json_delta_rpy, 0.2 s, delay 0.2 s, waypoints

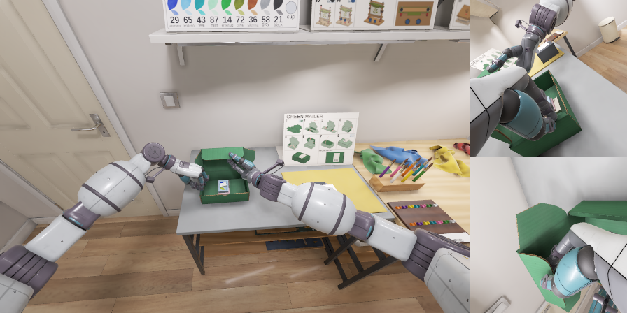R 730 -36 991, 64 70 32, 45 0 -89, 0, tips 22 48 153, 30 67 155, 6 65 153. L 647 120 888, 0 -22 -98, 2 98 -22, 0, tips 20 -49 153, 30 -63 155, 6 -62 152. Base. Camera 146 -7 1525, 74 -6 -67, -8 -100 0

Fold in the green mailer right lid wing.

{"right": {"position": {"x": -2.5, "y": -2.1, "z": 11.1}, "rotation": {"roll": -0.1, "pitch": 18.2, "yaw": -0.1}, "thumb": {"thumb_x": 0.0, "thumb_y": -1.0, "thumb_z": 0.0}, "index": {"index_x": 0.1, "index_y": -0.3, "index_z": 0.4}, "middle": {"middle_x": 0.0, "middle_y": 1.0, "middle_z": 0.0}}, "left": {"position": {"x": -0.2, "y": 1.6, "z": -10.1}, "rotation": {"roll": 0.3, "pitch": 0.6, "yaw": 0.2}, "thumb": {"thumb_x": 1.1, "thumb_y": -3.4, "thumb_z": -0.4}, "index": {"index_x": -0.4, "index_y": 1.8, "index_z": -0.7}, "middle": {"middle_x": -0.2, "middle_y": -1.5, "middle_z": 1.8}}}
